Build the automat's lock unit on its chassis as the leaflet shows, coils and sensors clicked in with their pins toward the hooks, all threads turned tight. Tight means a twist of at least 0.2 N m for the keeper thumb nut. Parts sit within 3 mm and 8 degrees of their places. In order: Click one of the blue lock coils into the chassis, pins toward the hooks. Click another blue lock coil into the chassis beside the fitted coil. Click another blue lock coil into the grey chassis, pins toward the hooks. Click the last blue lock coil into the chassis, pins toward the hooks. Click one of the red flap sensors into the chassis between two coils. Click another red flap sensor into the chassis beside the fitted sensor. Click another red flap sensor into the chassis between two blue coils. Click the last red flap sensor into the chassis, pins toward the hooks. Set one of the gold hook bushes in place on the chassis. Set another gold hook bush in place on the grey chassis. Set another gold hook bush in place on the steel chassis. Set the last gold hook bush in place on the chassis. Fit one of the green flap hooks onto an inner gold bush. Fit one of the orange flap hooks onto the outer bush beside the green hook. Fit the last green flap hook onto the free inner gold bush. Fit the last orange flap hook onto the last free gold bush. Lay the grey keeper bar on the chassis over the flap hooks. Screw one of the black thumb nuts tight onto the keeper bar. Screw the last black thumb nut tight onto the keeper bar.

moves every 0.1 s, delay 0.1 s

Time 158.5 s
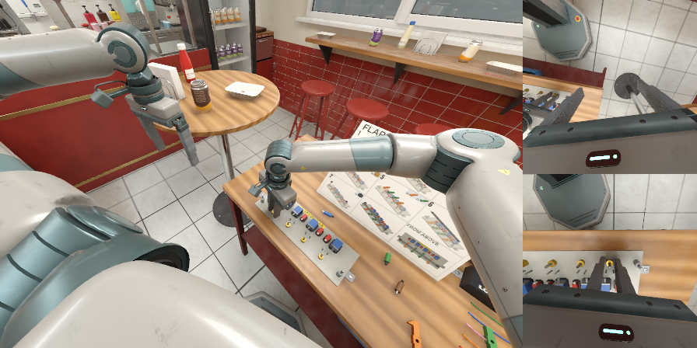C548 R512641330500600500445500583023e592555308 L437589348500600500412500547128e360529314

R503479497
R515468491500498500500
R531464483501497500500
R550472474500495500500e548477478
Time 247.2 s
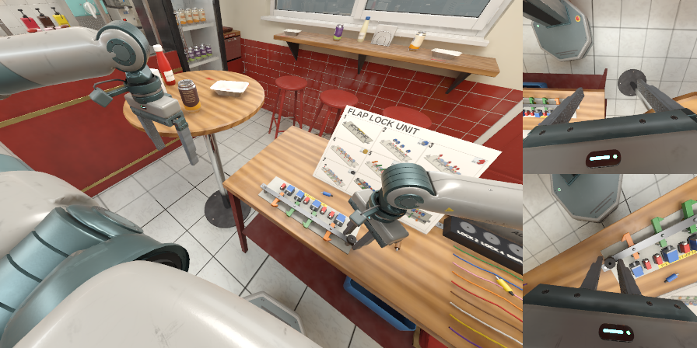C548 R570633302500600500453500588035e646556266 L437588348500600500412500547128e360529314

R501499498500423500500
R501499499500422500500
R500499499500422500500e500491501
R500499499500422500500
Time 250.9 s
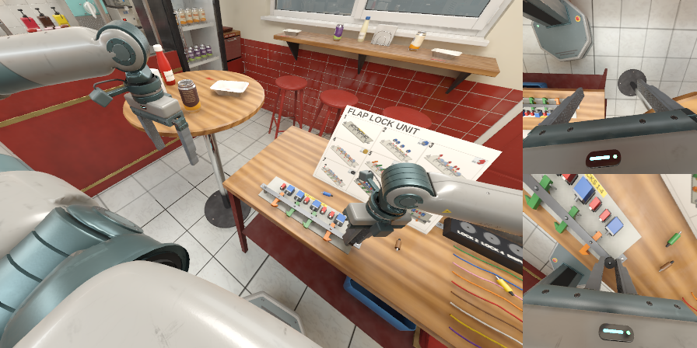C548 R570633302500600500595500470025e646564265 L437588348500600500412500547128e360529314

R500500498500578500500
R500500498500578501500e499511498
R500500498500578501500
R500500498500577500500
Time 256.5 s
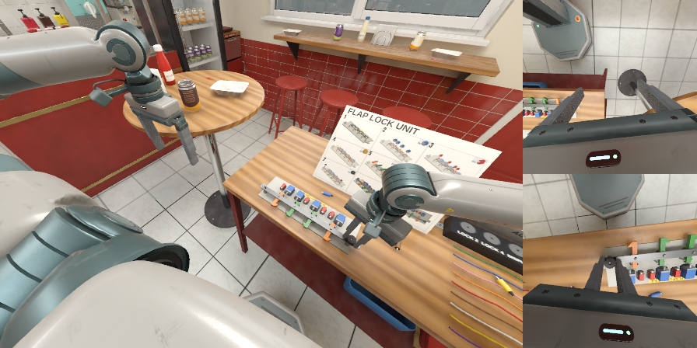C548 R570632302500600500467500594026e646556266 L437588348500600500412500547128e360529314

R500500498500577500500
R500500498500577500500e501507499
R500500498500577500500
R500500498500578500500
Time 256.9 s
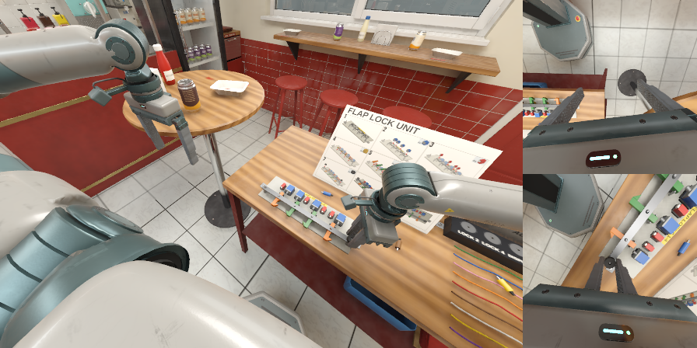C548 R570633302500600500539500592026e646559266 L437588348500600500412500547128e360529314

R500500498500578501500
R500500498500578501500e500509498
R500500498500577501500
R500500498500577501500
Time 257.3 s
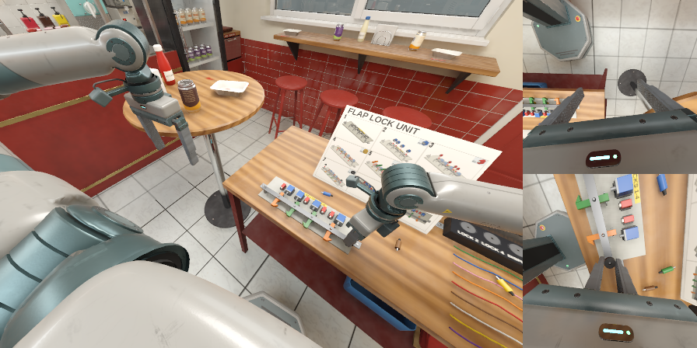C548 R570633302500600500598500522026e646562266 L437588348500600500412500547128e360529314

R500500498500577501500
R500500498500577501500e500509498
R500500498500577501500
R500500498500578501500
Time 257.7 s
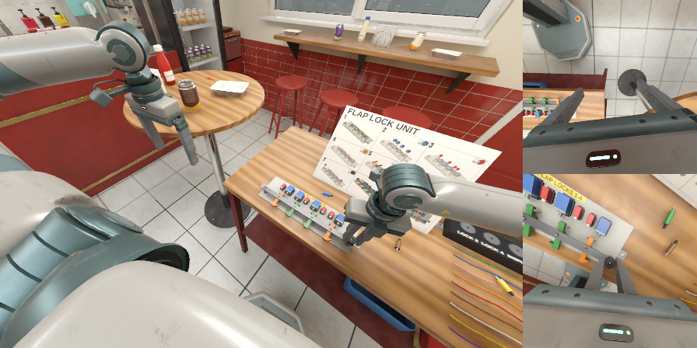C548 R570633302500600500581500442026e646565265 L437588348500600500412500547128e360529314

R500500498501578500500
R500500498501578500500
R500500498501577500500e500510498
R500500498501560501500
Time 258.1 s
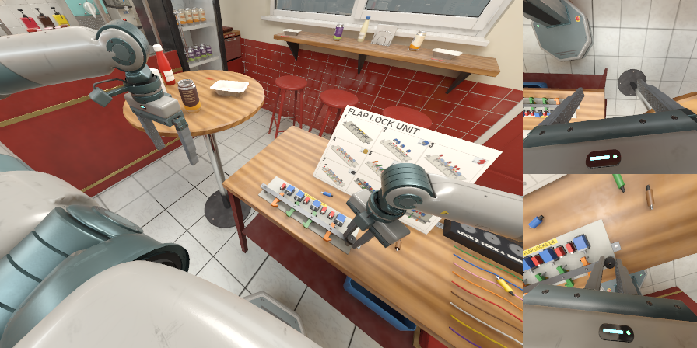C548 R570633302500600500520500402026e645568265 L437588348500600500412500547128e360529314

R500500498500538501500
hold
hold
hold
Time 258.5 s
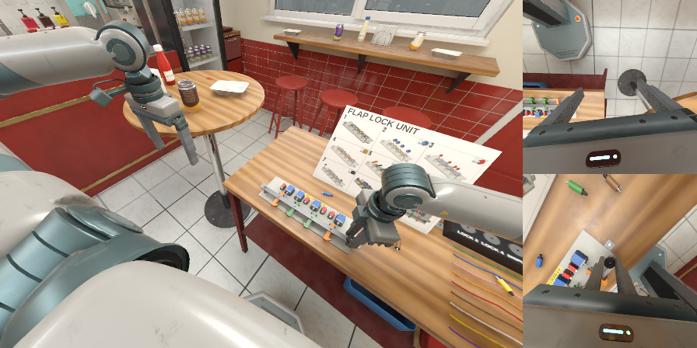C548 R570633302500600500487500401026e645569265 L437588348500600500412500547128e360529314

hold
R501500498500476500510
R501500498500453500509
R500499499501433500500e501491501
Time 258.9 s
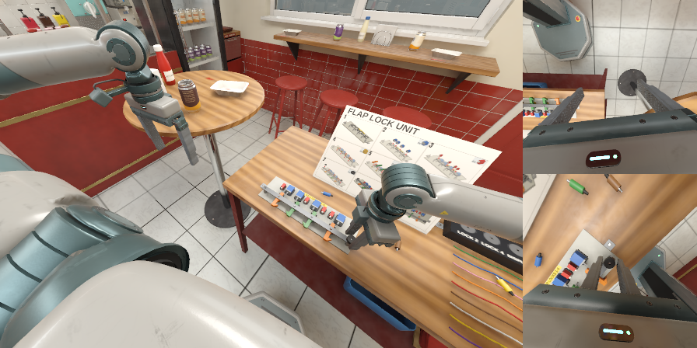C548 R570633302500600500515500401035e645569265 L437588348500600500412500547128e360529314

R500499499501426500500
R500499499500424500500
R500499499500424500500
R500499499500423500500e500489502
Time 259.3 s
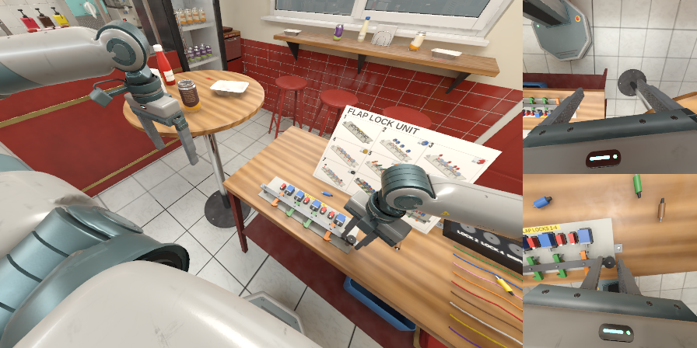C548 R570633302500600500576500435035e646566265 L437588348500600500412500547128e360529314

R500499499500423500500
R501499499500423500500
R500499499500423500500
R501499499500424500500e502490500
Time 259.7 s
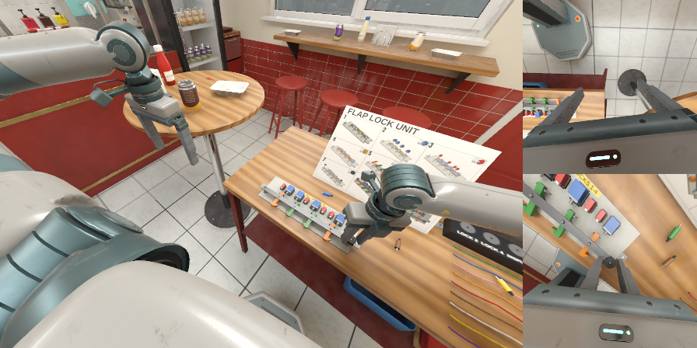C548 R570633302500600500597500524035e646563266 L437588348500600500412500547128e360529314

R500500499500423500500
R500499499500423500500
R500499499500423500500e501489501
R501499498500424500500
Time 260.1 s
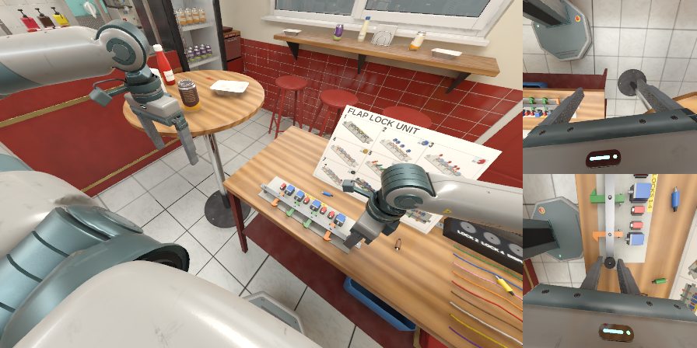C548 R569633302500600500556500583035e646560266 L437588348500600500412500547128e360529314

R501499499500424500500
R501499499500423500500
R500500499500423500500e499490502
R500499499500423500500
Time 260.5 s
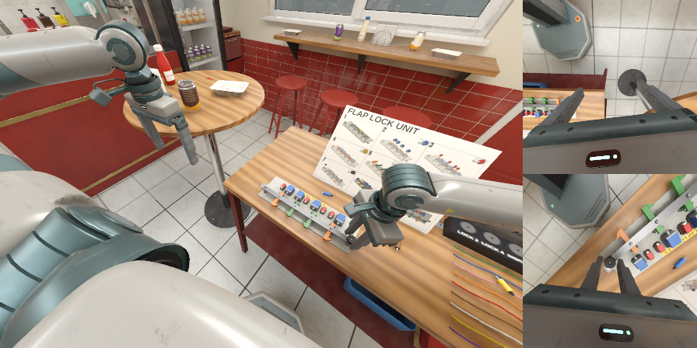C548 R570633302500600500476500597035e646557266 L437588348500600500412500547128e360529314

R500499499500427500500
R500499498500447500500
R500499498500469500465
hold
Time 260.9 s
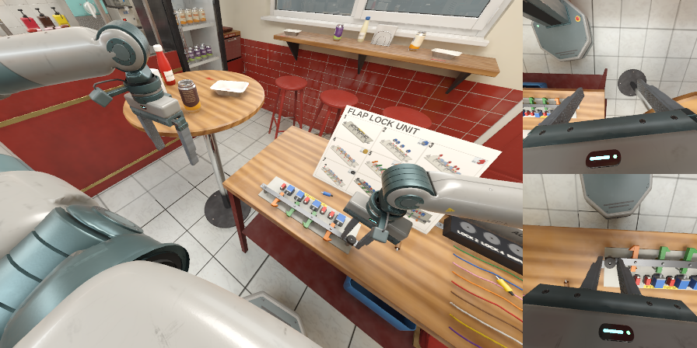C548 R570633302500600500422500563026e646555266 L437588348500600500412500547128e360529314

hold
hold
hold
hold
R501500499500524500500
